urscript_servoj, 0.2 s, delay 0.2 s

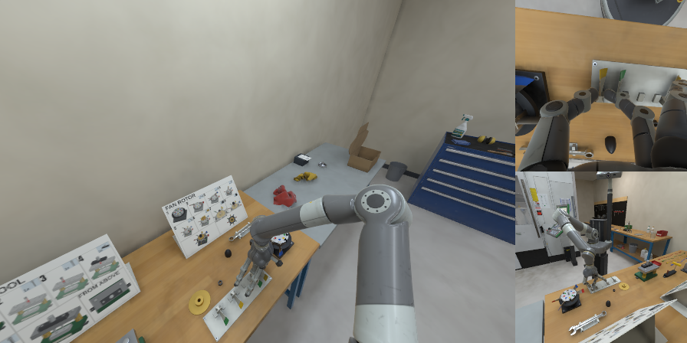R joints 16 57 59 116 129 -60 129, 467 247 56, -1 0 -100, -86 51 0, 8, tips 0 -17 175, 30 120 161, 0 15 178, -30 125 157. Torso joints 848. Base. Camera 27 174 879, 82 17 -54, 20 -98 0
servoj([0.2840, 0.9948, 1.0310, 2.0301, 2.2491, -1.0431, 2.2498])
rq_move(242)
set_thumb([0.000, -0.017, 0.175])
set_index([0.030, 0.120, 0.161])
set_middle([0.000, 0.015, 0.178])
set_ring([-0.030, 0.125, 0.157])
set_torso([0.848])
set_base([0.000, 0.000, 0.0000])

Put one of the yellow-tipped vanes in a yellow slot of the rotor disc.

servoj([0.2713, 1.0320, 1.0081, 2.0237, 2.1974, -1.0292, 2.2688])
set_thumb([0.000, -0.016, 0.175])
set_index([0.030, 0.124, 0.157])
set_middle([0.000, 0.014, 0.178])
set_base([0.000, 0.000, -0.0001])
